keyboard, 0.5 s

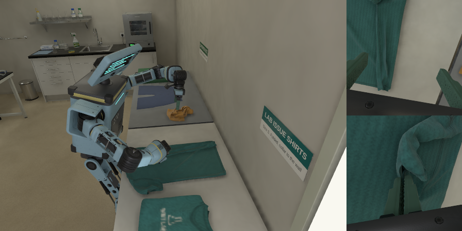R -153 1000 1153, -33 81 47, -49 -58 65, 4. L 2 697 1364, -13 99 -3, -9 1 100, 110. Base. Camera 1042, -2 50 87, 100 3 0

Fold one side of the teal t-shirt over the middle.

R> d1 f3 s2 i2 q1 j1 x4
